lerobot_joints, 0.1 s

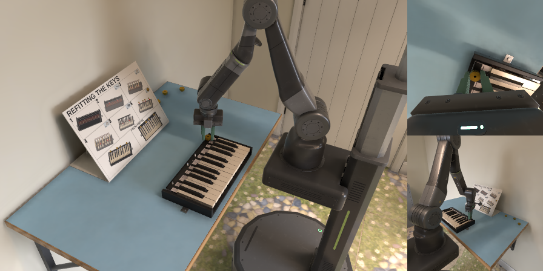R joints -20 36 111 0 33 85, 427 62 58, 0 0 -100, -91 -41 0, 24. Torso joints 456. Base. Camera -75 1109 1004, 35 -70 -63, -89 -45 1
{"j1.pos": -19.6, "j2.pos": 36.2, "j3.pos": 111.3, "j4.pos": 0.2, "j5.pos": 32.5, "j6.pos": 85.3, "grip.pos": 21, "t1.pos": 455.7, "forward.pos": 0.0, "left.pos": 0.0, "turn_left.pos": 0.0}

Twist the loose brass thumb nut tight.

{"j1.pos": -19.6, "j2.pos": 36.2, "j3.pos": 111.2, "j4.pos": 0.0, "j5.pos": 32.9, "j6.pos": 86.0, "grip.pos": 0, "t1.pos": 455.7, "forward.pos": 0.1, "left.pos": 0.0, "turn_left.pos": 0.0}
